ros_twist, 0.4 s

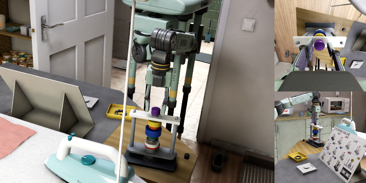R 746 325 226, 0 0 -100, 32 -95 0, 44. Camera 1670 733 760, -80 -42 -43, -50 86 8

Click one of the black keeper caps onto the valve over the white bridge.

twist: {linear: {x: -0.011, y: 0.017, z: 0.067}, angular: {x: 0.00, y: 0.00, z: 0.13}}
gripper: {position: 0.045}
